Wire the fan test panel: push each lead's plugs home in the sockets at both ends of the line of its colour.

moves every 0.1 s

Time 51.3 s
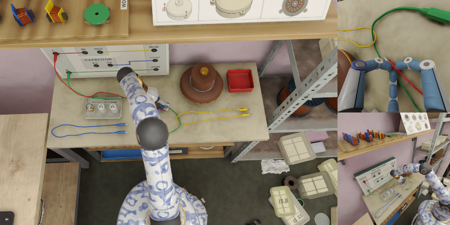C569 R491782368550585482421553530012t500485632i512506633m488505633e486693311

Rt500503499i495499497m505499497
Rm505499497
R501504499i495499497
hold
hold
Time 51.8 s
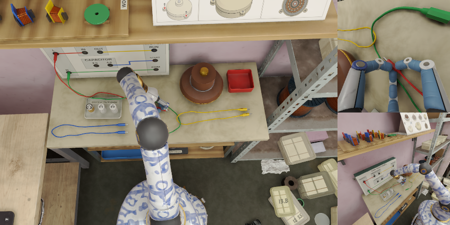C569 R491782368550585482421553530010t500488630i512505632m488505632e486693311

R499490501
R496476504
R489461508t500501500i494498497m506498497
R482455511t500502499i493498496m507498496
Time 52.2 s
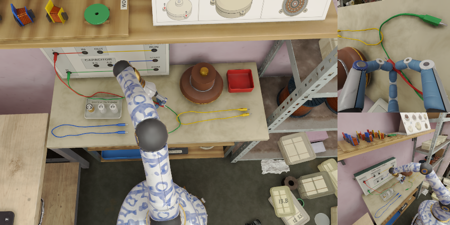C569 R488771370550585482421553530009t500489630i512505632m488505632e486692310

R476454515i493497495m508498495
R473458516500498499500t500502499i492497495m508497495
R474464515499492498500t500502499i491497494m509497494
R476471512499486497500t500502499i490496493m510496493
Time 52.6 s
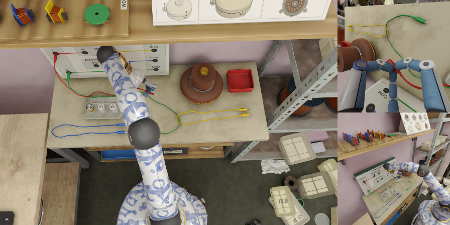C569 R478755377552584485419554524008t500490629i512505632m488505632e480695312

R480478509499483497500i489496493
R483483507499481497500t500502500i489496492m511496492
R485486505500481497500m512496492
R485486505500481497500
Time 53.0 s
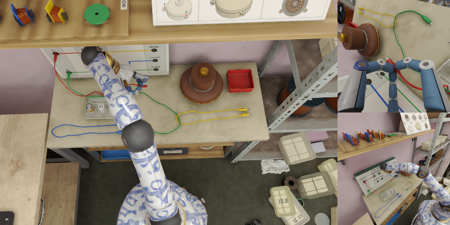C569 R471747380558582499418558502007t500491628i512505632m488504633e476694310

R484486504501481497500i488496492
R484487505501481497500m512496491
R484487504501481497500t500501501
R484488504501481497500
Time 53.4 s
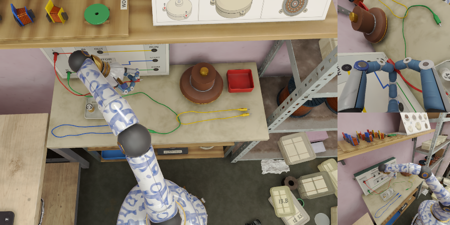C569 R464742382559579516424562480007t500491629i512505633m488504633e474691306

R484488504501481497500
R484489503501481497500
R483490503501481497500
R483490503502481497500i487497491m513497491
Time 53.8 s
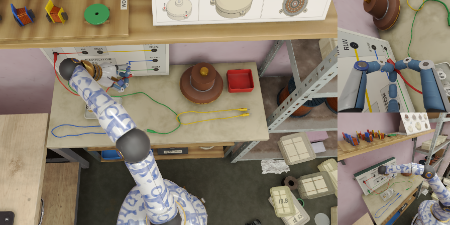C569 R457737385556576533435565461007t500491629i512505633m488504633e473688301

R482490504502481498500
R482491503502481498500
R482492503502481498500
R482493502502481498500
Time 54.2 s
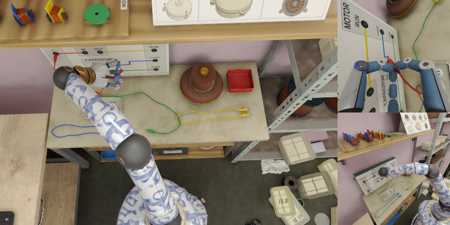C569 R449733386548573550450569447007t500491629i512505633m488505633e474684296

R482493502503481498500
R482494503503481499500t500500502m513497490
R481495502503481499500
R481496502503481499500
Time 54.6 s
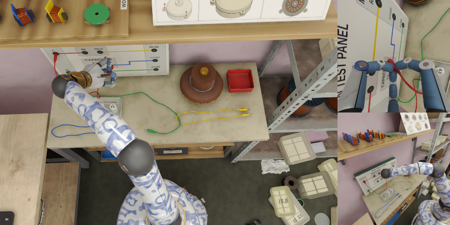C569 R441731388534569564467572439007t500491630i512505633m488505633e477681291

R480497502503481499500
R481497503503481499500
R481499503502481500500
R480499502502481500500
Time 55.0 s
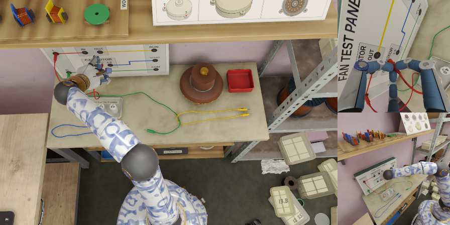C569 R434730389518566573484575436008t500490630i512505633m488505633e480678287

R478500503503481500500
R475501505503481500500
R473503507502486500500
R473504509501492501500
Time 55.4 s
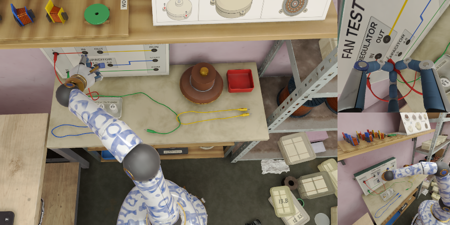C569 R422731392500563577501577437008t500490631i512505633m488505633e481678288

R479504510501496501500
R488503509
R496501506
hold
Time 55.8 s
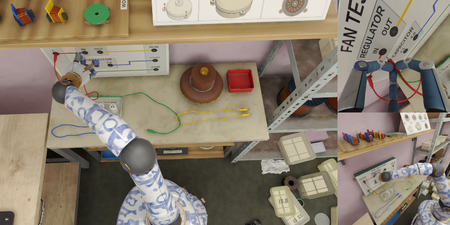C569 R417732395497563578502578437008t500490631i512505633m488505633e478681292

hold
R500500500
hold
hold
Ri487497490
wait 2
R500500503
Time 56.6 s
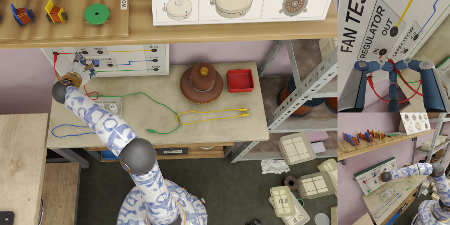C569 R417732395497563578502578437008t500490631i512506633m488505633e478681292

R500500507
R499500509t500501499
R499500508
R499499507
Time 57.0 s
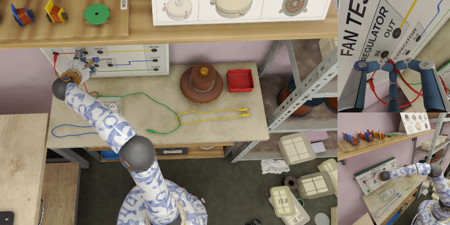C569 R416732399497563578502578437008t500490630i512505632m488505633e477682295

R500500506t500501500
R500499506
R500499505
R501498505
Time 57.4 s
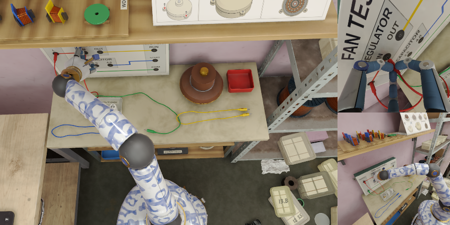C569 R416732401497563578502578437008t500490630i512505632m488505633e477683296

R501497506m513497490
R501497506
R501499506
R501500505m513497491
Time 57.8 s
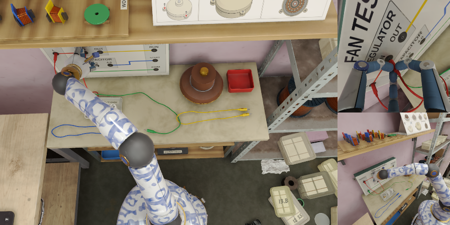C569 R416731402497563578502578437008t500490630i512506632m488506632e476684297

hold
hold
hold
R500500500
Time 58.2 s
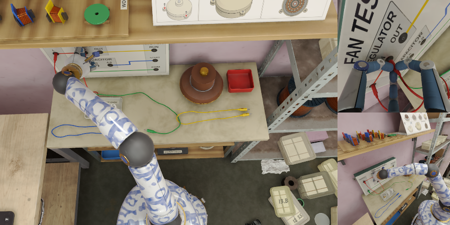C569 R417731403497563578502578437008t500490630i512506632m488506632e476684298

hold
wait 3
Ri487497492
R500500500
hold
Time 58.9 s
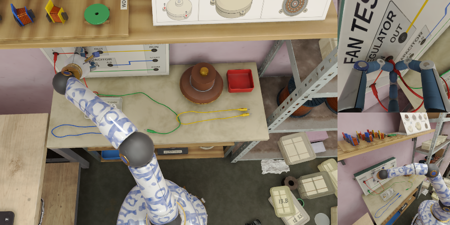C569 R417731403497563578502578437008t500490630i512506632m488506632e476684298

Ri491498494m509498494
Rt500501500i497499499m503499499
Rt500499500i501500500m499500500
Rt500498500i501501500m499501500
Rt500497500i502501500m498501500
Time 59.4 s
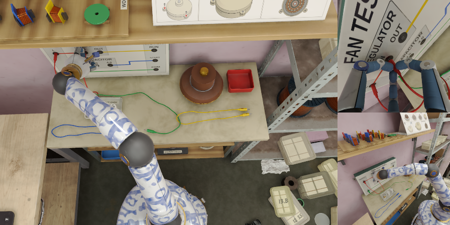C569 R417731403497563578502578437010t500490630i513506632m487506632e476684298

Rt500497500i502502500m498502500
hold
Rt500498500
R500500499502500500500t500497501
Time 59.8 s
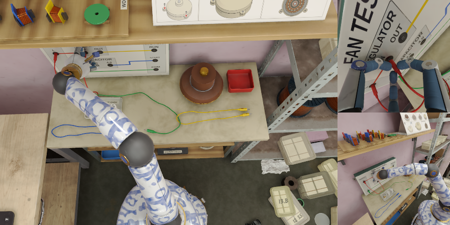C569 R417731403497563578502578437015t500487630i515508632m485508632e476684298

R501501497508500500500
R501502494514500500500t500498501
R501503491517500501500t500499501
R500503491517500501500t500499501
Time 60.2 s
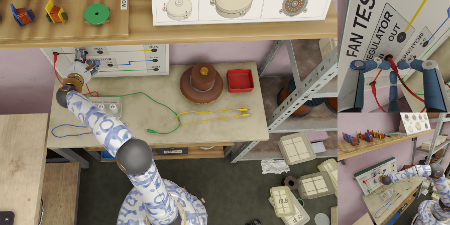C569 R417732401497546589501589454017t500484632i515508632m485508632e476681292

hold
R499500498504500500500
hold
hold
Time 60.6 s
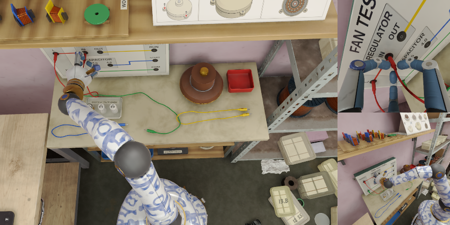C569 R417732400497540591502592460018t500483632i515508632m485508632e475680290

Rt500503500i497499500m503499500
Rt500505500i496498500m504498500
Rm504498500
Rt500504500i496498500m504498500
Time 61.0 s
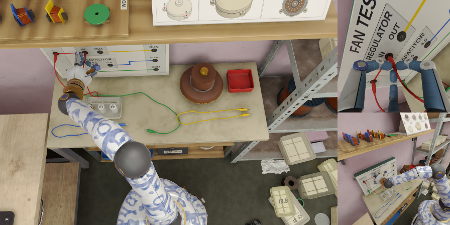C569 R417732400497540591502591460010t500488632i512507632m488506632e475680290

Rt500501499i498499498m503499498
Rt500505497i493496495m507496495
Rt500508494i488493491m512494491
Rt500510494i487492490m513493490
R501500500i487492490m513493490
R500500503
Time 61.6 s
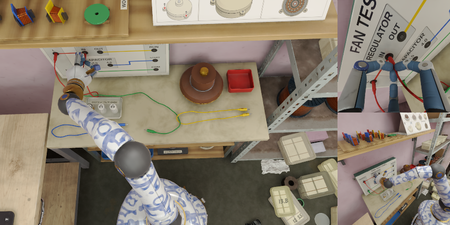C569 R417732400497540591502592460005t500490632i509505631m491505631e475680290

R500500506i488493491m512493491
R500501509t500508495i489493492m511494492
R501501510i490494492
R501501512t500506496i490493493m510494493
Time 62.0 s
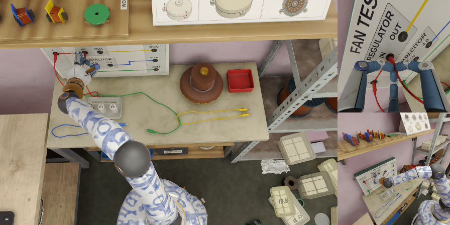C569 R416732401497540591502592460005t500491631i509506631m491506632e474681291

R501501514t500506497i490493493
R501502515
R501502515t500507496i489492492m512493492
R500502514i487491491m513492491
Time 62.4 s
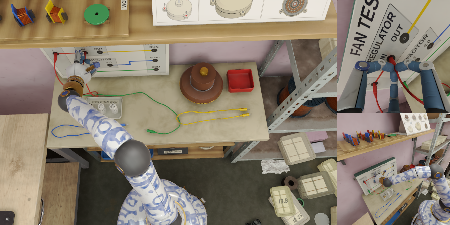C569 R416731402497540591502591460005t500492630i509508631m491507631e474682292

R501502512t500507496
R501503506t500508495i486490490m514490490
R501503501i486489490
R501502501
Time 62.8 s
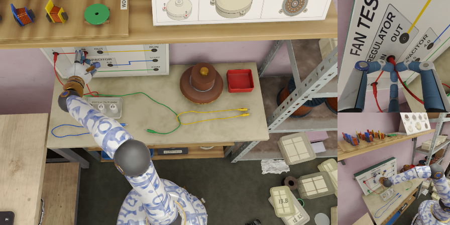C569 R417731402497540591502592460005t500492630i509507631m491506631e474681291

hold
Rt500508495i487491490m513492490
Rt500507495i489492491m512493491
Rt500506496i489493492m511493492
Rt500506497i490493493m510494493
R501501502t500505497i491493493m509494493
R501501501t500500499i496496496m505497496
R501501498t500493501i504501499m496502499
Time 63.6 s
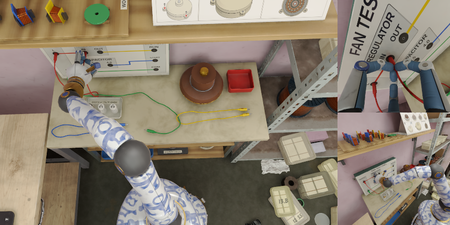C569 R417732402497540591502592460005t500490631i509505631m491505632e474681291

R501501491t500488502i509504501m491505501
R501499482t500489502i510506502m490506502
R501495470
R502492465t500498500i503502501m497502501
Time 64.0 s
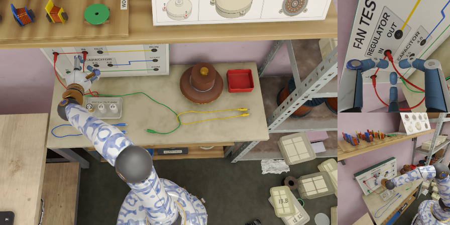C569 R417731393497540592502592460027t500479633i519510633m481510633e476678286

R502491469m500501500
R501492478
R500496489
hold
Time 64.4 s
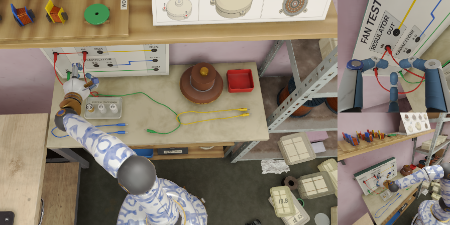C569 R417728385497540591501591460027t500479633i519511633m481511633e478675279

R500500500
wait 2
R501499501
R503498502
R506496504500498500500
